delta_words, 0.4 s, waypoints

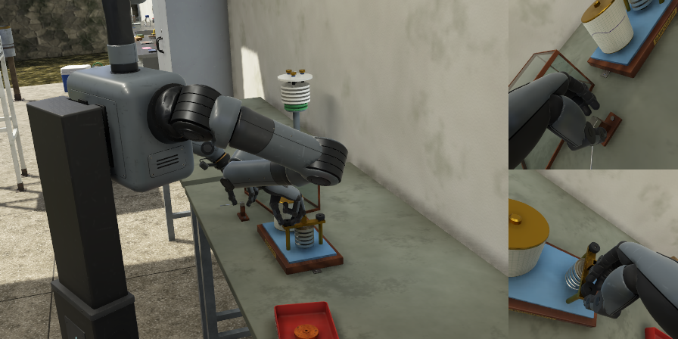R 56 709 1552, 0 100 1, 100 0 3, 16, tips 13 28 123, 25 62 124, 6 59 123, -13 41 58. L -84 774 1858, 0 100 0, -99 0 17, 31, tips 17 -23 123, 26 -71 124, 6 -71 125, -15 -71 121. Base. Camera 837, -2 34 94, 100 6 0

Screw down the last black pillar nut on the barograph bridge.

R right 1 away 2 cw 20 close 16t510521494i499490497m500495498r500501499 L away 1 tipaway 0 open 1t499501501i500499500m500500500r500500500 B500500501
